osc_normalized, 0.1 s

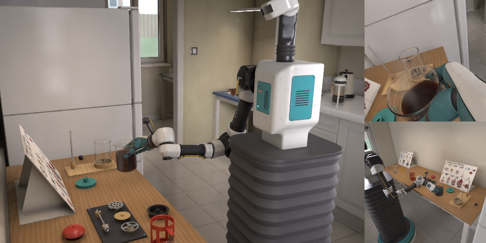R 478 -459 131, 80 -18 -57, -22 -97 0, 89, tips 13 -6 124, 20 101 126, 4 95 126, -13 94 122, -28 95 107. Base. Camera 785 1084 686, -34 -91 -26, -94 35 1

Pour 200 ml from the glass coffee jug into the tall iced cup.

[0.001, -0.004, 0.001, 0.000, 0.000, 0.000, -0.56, 0.000, 0.000, 0.000, 0.000, 0.000, 0.000, 0.000, 0.000, 0.000, 0.000, 0.000, 0.000, 0.000, 0.000, 0.000, 0.000, 0.000, 0.000]
